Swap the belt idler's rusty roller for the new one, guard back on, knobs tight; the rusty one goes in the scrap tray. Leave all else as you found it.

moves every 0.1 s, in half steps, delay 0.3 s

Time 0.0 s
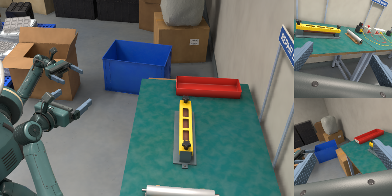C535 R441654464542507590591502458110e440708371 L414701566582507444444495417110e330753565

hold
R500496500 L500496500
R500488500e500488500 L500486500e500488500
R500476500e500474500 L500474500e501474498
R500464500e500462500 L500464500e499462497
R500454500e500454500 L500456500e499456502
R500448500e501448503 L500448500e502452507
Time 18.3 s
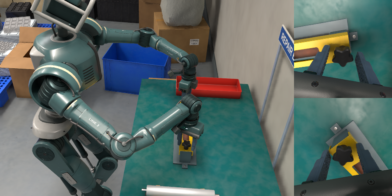C535 R542733487500600500415500552051e480695447 L549733566500600500548500588050e499676622

R500498500500500500460 L500500500500500500460
R500500500500498500460 L500500500500500500460
R498500499500498500466 L500500500500500500466
hold
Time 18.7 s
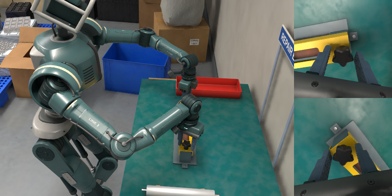C535 R542733487500600500415500553037e480695447 L549733566500600500548500588037e499676622

R498500499500476500500 L500500500498476499500
R499500502500434500500 L500500500498432499500
R499500502500404500500 L500500500500402500500
R499500502500392500500 L498500499500394500500
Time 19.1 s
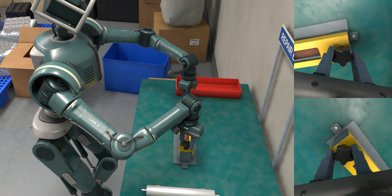C535 R542733486500600500414500550033e480694446 L549733566500600500546500589033e499676622

R497500501502392501500 L499500497500394500500
R497500501502392501500 L499500497500394500500
R497500503501392503500 L499500497500394500500
R497500503501390503500 L499500496500392500500
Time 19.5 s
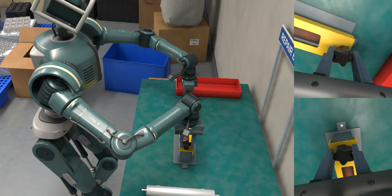C535 R542733487500600500402500482033e481690444 L548733566500600500476500597033e498678622

R496500501501392503500 L499500496500392500500e495518496
R496500501501392503500 L499500496500394500500
R496500501501392503500 L501500496500392500500
R496500501501392503500 L502500494500392500500
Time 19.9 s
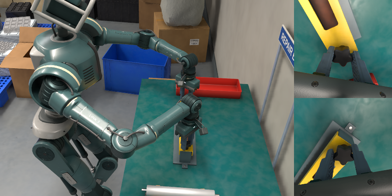C535 R542732487500600500445500417033e482687442 L548733566500600500414500551033e498680622

R494500500501392503500 L502500494500392500500
R494500498501392503500 L504500495500392500500
R494500498501392503500 L504500495500392500500
R494500498501392503500 L504500495500394500500
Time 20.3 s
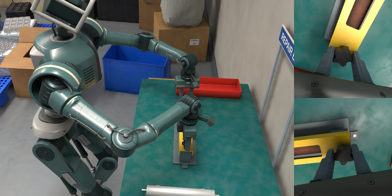C535 R542732487501600500522499402033e482684441 L548733566500600500404500473033e497683621

R495500496501392504500 L505500498501394498500
R495500496499392504500 L505500498501392498500
R497500497499392504500 L505500498501392498500
R497500497499392504500 L505500498501392498500
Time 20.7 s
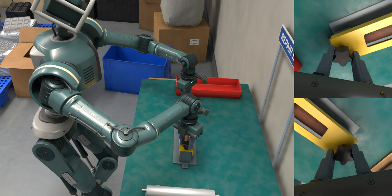C535 R542732487501600500586499449033e483681440 L548733566499600500453500412033e497685620

R498500495499392504500 L504500499501392498500
R498500495499392504500 L504500499501392498500e496522488
R499500496499392504500 L504500499500392500500
R499500496499394504500 L504500501500394500500
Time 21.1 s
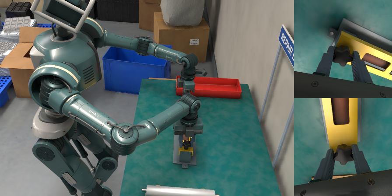C535 R541732487501600500596499527033e483678439 L548733565500600500531500405033e496688619

R499500496499392502500 L504500501500392500500
R499500496499392502500 L504500501502392501500
R501500498499392502500 L501500503502392501500
R501500498499392502500 L501500503500392500500
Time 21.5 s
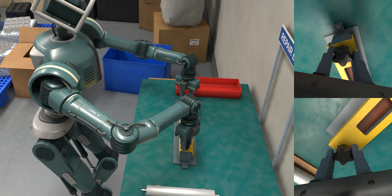C535 R541732487501600501547499588033e483676438 L548733565500600499590500456033e495693617

R501500498499416502500 L501500503500416500500
R501500498499460502500 L499502502500460500500
hold
hold
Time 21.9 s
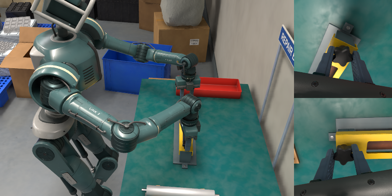C535 R542732486500600500471500596033e484675438 L549733566500600499595500533033e494696614

R500500500500500500517 L500502500500500500517
hold
L500500500
hold
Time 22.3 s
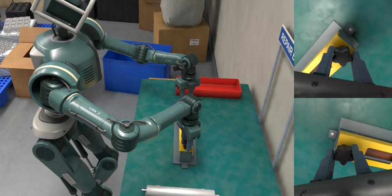C535 R542732486500600500461500592033e484675438 L549733566500600499591500542033e494696614

R500498500500508500500 L500500500500508500500
R500500500498546499500 L500500500500546500500
R500500500498586499500 L500500500500586500500
R499500502500604500500 L500500500500604500500
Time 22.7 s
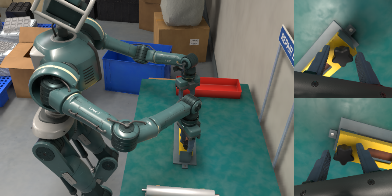C535 R542732486500600500462500592050e484675438 L549733566500600500591500542050e494696614

R500500500500606500500 L500500500500606500500
R500502500500606500500 L500500500500608500500
R500500500500606500500e497516503 L500498500500606500500
R499500502498608499500 L501500498500606500500e503488503
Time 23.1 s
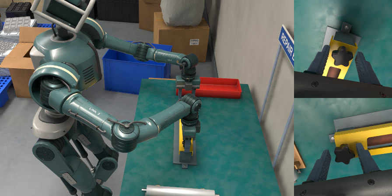C535 R542732486500600500524500597050e484676439 L549733566500600500598500480050e495692617

R500502500498608499500 L501500498500608500500
R500500500500606500500 L498500499500608500500
R500500500500608500500 L500498500500608500500
R497500501498608499500 L500500500500608500500
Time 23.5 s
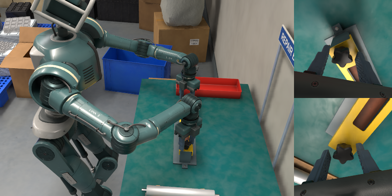C535 R542732487500600500586500551050e483679440 L549733566500600500554500416050e496689618

R498500499498608499500 L500500500500608500500
R500500500498606499500 L500500500498608499500
R500500500500606500500 L500500500500608500500
R500500500500606500500 L500500500500606500500
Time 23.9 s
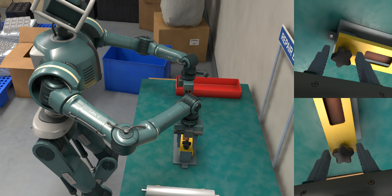C535 R541732487500600500596500473050e483681440 L549733566500600500476500403050e497685620

R500502500498608499500 L500498500500608500500
R499500502498608499500 L500500500500608500500
R499500502498608499500 L500500500500606500500
R500500500498606499500 L500500500500606500500
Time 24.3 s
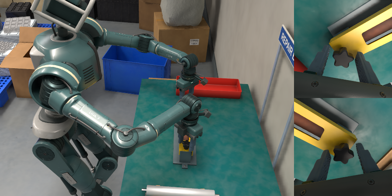C535 R542732486499600500547500412050e482683441 L549733566500600500413500450050e498682621

R500500500498606499500 L499500497500606500500
R500502500498606499500 L501500498500608500500e503496499
R500502500499606497500 L500500500500606500500
R500500500500608500500e495522509 L498500499500608500500
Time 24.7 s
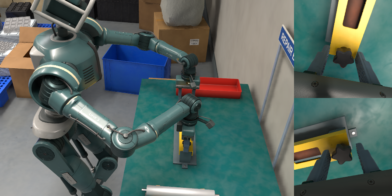C535 R541732487499600500468500405050e482686442 L548733566500600500404500529050e498680621

R499500502500606500500 L498500499500608500500
R499500502498606499500 L500500500500608500500
R500500500498606499500 L502500501500606500500
R498500499498608499500 L500500500500608500500
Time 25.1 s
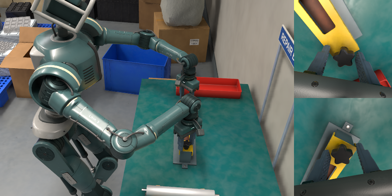C535 R541732487500600500410500457050e481690444 L548733565500600500454500589050e498678622

R498502499500600500500 L500500500502600501500
R499500502500562500500 L500498500500564500500
R500500500500522500500
R500500500500504500500
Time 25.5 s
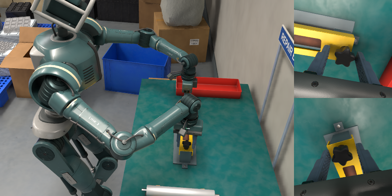C535 R541733487500600500406500534050e480694445 L548733565500600500532500595050e499676622

R500500500500500500460 L500502500500500500460
R500500500500500500460 L500500500500500500460
R500500500500500500460 L500500500500500500460
R499500502500500500464 L500500500500500500460
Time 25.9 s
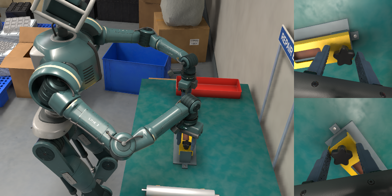C535 R541733487500600500414500551049e480694446 L548733565500600499549501587050e499676622

hold
hold
R499500502500492500500 L500500500500492500500
R497500501500454500500 L500500500500454500500
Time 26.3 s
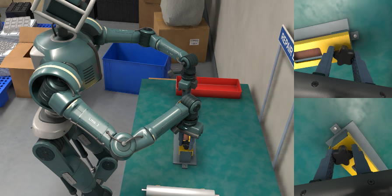C535 R541733487500600500414500551033e480694446 L548733565500600499549501587034e499676622

R497498501500414500500 L500500500500414500500
R497498501502394501500 L500500500500396500500
R497498501502390501500 L500500500500392500500
R497498501501390503500 L501500498500392500500
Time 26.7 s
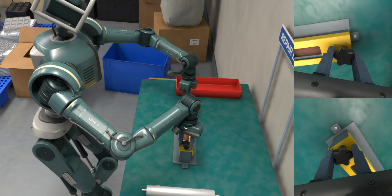C535 R542733487500600500405500531033e481692445 L548733565500600499528500596034e499676622

R497498501501390503500 L501500498500392500500
R497498501501392503500 L499500497500394500500
R496498501501390503500 L499500497500392500500
R496498501501390503500 L501500498500392500500e498518493
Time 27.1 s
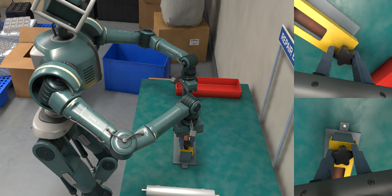C535 R542733486501600499412500453033e481688442 L549733566500600500450500587034e499678622

R496498501501390504500 L501500496500394500500
R496498501501390504500 L501500496500392500500
R496498501501390503500 L501500496498392499500
R496498501499390502500 L501500496498392499500
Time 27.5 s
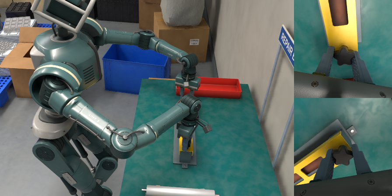C535 R542733486501600500472500404033e482685441 L549733566500600500403500524034e498681621

R496498499499392504500 L501500496498394499500
R496498499499390504500 L503500497498392499500
R496498499499390502500 L503500497498392499500
R496498499499392502500 L503500497498392499500
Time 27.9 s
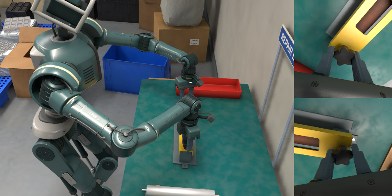C535 R542733487501600500550500414033e483682440 L548733567500600500415500447034e497683621

R497498497499392504500 L503500497500392500500
R497498497499390502500 L503500497500390500500
R497498497499392502500 L505500498499392497500
R497498497499392502500 L505500498501392498500
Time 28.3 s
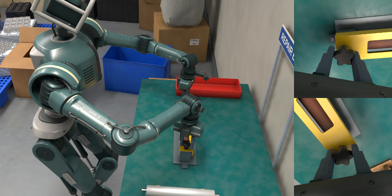C535 R542733487501600500597499477033e483680440 L548733566499600500480500402034e497686620

R497498497499390502500 L504500499501392498500e493522489
R499498497499390502500 L504500499501392498500
R499498497499392502500 L504500499501392498500
R499498497499394502500 L504500499501392498500
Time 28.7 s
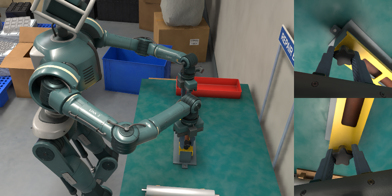C535 R542733487501600500584499554033e483677439 L548733566499600500558500418034e496690618

R499498497499392502500 L502500501500390500500
R499498497499394502500 L502500501500392500500
R499498497499400502500 L502500501502400501500
R501498498499436502500 L502500501502436501500
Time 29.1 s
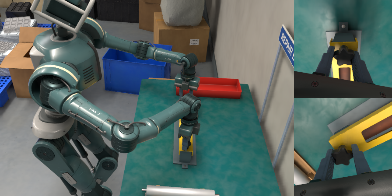C535 R542733487500600500519499598033e484675439 L548733565500600499599500485034e495694616

L499500502
L499500502
R500498500 L499500502500500500500
hold
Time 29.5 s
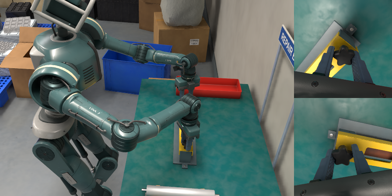C535 R541732487500600500462500592033e484674438 L548733565500600500591500542034e494696614

R500498500498500499517 L499500502500500500516
hold
R500498500499500502500
hold
R500502500500508500500 L500500500500508500500
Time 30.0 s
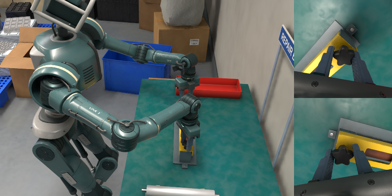C535 R541732487501600500461501592046e484674438 L548733566500600499590500543043e494696615

R499502502500546500500e497512501 L500500500500546500500
R500500500500586500500 L500500500500586500500
R500500500500604500500 L502500501500604500500
R500500500498606499500 L502500501500606500500
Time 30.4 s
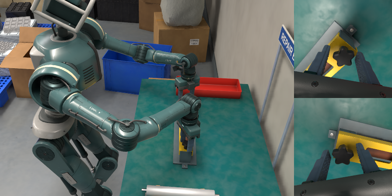C535 R541732487500600500475500597050e484675439 L548733566500600499596500529050e494695615

R500500500498608499500 L500500500500608500500
R500500500500608500500 L500500500500608500500
R500500500500606500500 L501500498500606500500
R500500500498608499500 L500500500500608500500
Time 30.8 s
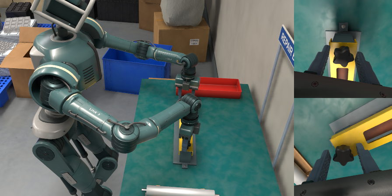C535 R542732487500600500551501586050e484677439 L548733566500600500588500452050e495691618

R500500500498606499500 L500500500500606500500e502490505
R500500500500608500500 L502498501498608499500
R501500498501608498500 L500500500498608499500
R501500498498608499500 L500500500500608500500
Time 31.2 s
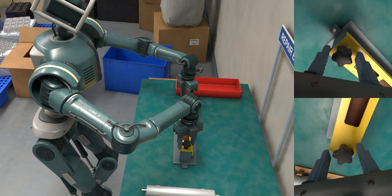C535 R541732487499600500597501522050e483679440 L548733566500600500527500404050e496687619

R500500500498606499500 L500500500500606500500
R500500500498606499500 L502500501500606500500
R500500500500608500500 L502500501500608500500
R500500500500608500500 L500500500500606500500
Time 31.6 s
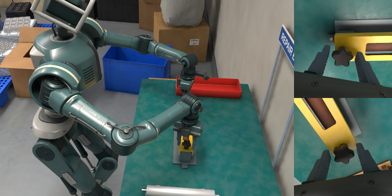C535 R542732487500600500584500445050e483681440 L548733566500600500449500414050e497684620

R500500500498606499500 L499500502500606500500
R500500500498606499500 L500498500500608500500
R500500500498608499500e497520508 L500500500500608500500
R500500500498608499500 L500500500500608500500
